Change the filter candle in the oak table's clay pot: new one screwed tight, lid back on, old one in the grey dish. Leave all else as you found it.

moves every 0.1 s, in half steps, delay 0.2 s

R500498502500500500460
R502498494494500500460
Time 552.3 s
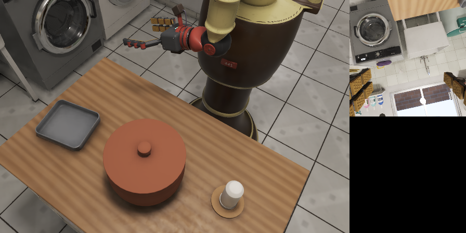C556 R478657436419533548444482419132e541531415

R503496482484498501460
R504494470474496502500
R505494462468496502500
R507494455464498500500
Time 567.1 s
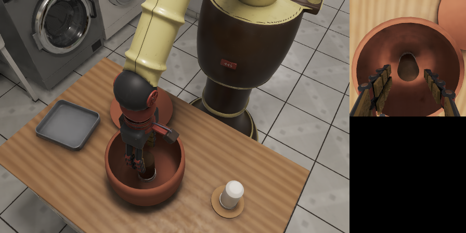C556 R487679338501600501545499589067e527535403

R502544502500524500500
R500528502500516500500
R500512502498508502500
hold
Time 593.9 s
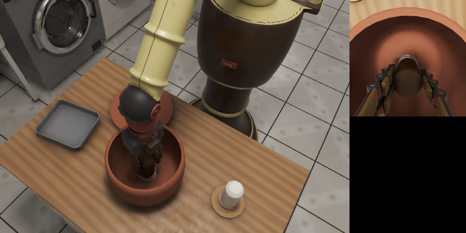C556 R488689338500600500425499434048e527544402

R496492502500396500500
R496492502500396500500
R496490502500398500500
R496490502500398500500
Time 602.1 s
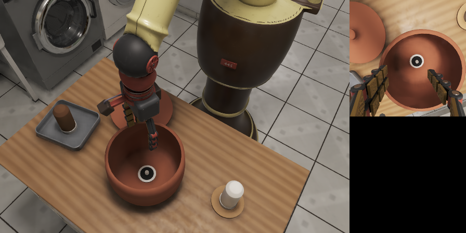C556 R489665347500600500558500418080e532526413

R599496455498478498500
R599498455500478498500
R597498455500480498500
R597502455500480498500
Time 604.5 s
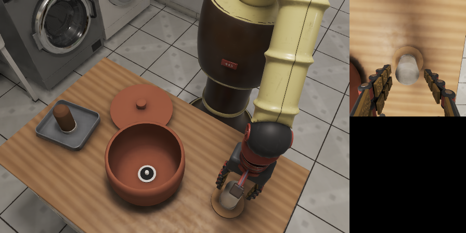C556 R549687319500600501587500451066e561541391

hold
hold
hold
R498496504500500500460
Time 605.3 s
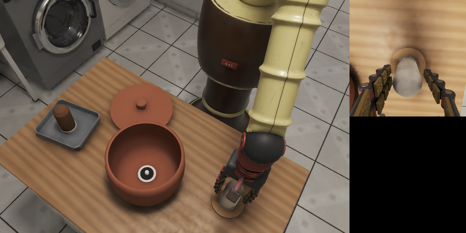C556 R549694319500600500587500451066e561546388

R500494502500500500460
R498496504500500500460
R498496502500500500490
R498496502500500500490
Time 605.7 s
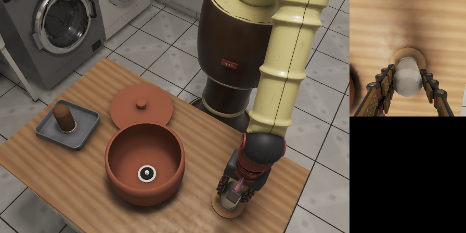C556 R549694319500600500587500451049e561546388

R498496502500500500490
hold
hold
hold
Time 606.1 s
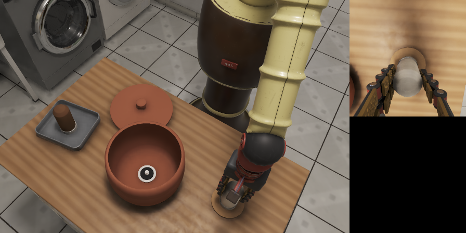C556 R549694319500600501587500451048e561546388

hold
hold
hold
R496496504
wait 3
R494466504
R488432507
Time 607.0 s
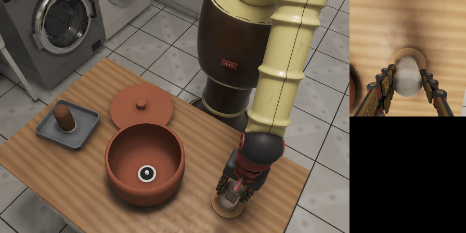C556 R549694319500600500587500451048e560546388

R473404510498502500500
R459398517500504500500
R445398520500508500500
R437404520500508500500
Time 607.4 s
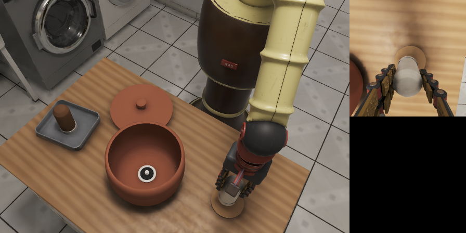C556 R546683320500600500587500450048e560538393

R429410523502510500500
R424416527502512500500
R414430530500512500500
R406444532500514500500
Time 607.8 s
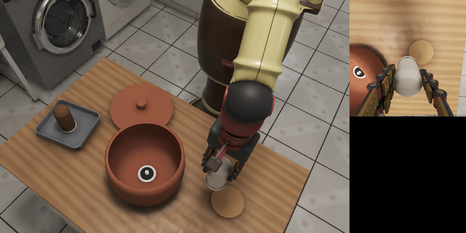C556 R536666323500600499584500446048e555527403

R398460535500516500500
R394476537500516502500
R392492537502516502500
R396506535502516502500
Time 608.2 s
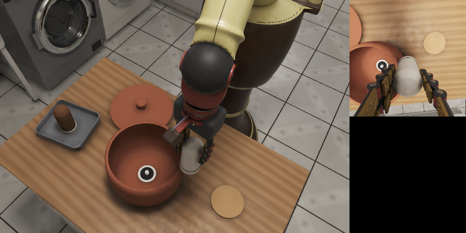C556 R515652330501600499578499437048e547521410

R410530532500512500500
R430552527498508502500
R459574519
R483584509
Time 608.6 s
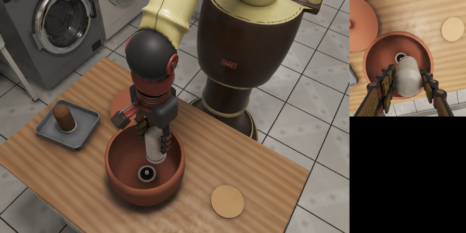C556 R493654337501600500571500429048e536524412

R498588502
R502586500
R504572502500498500500
R502554502
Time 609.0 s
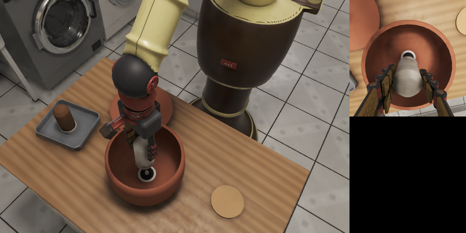C556 R487671339500600500569500428048e530534407

R502526502498498500500
hold
hold
R502496504
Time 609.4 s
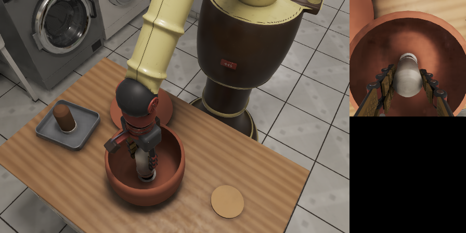C556 R487684339500600500570500429048e527541403

hold
hold
R502498502
hold
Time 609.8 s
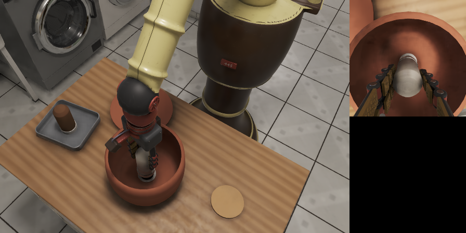C556 R487684339500600500570500429048e528541403

R502496502
hold
hold
hold
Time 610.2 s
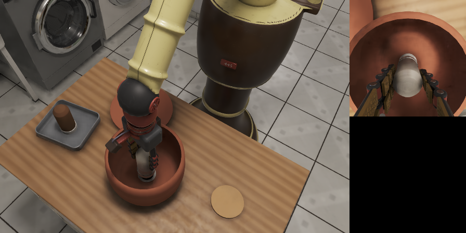C556 R487684339500600500570500429048e528541403

R502506502
R502514504
R502518504
R500512502
R500510502
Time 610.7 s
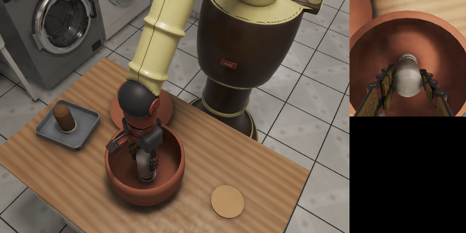C556 R488686339500600500570500429048e527542403

R502508502
R502504502
hold
hold
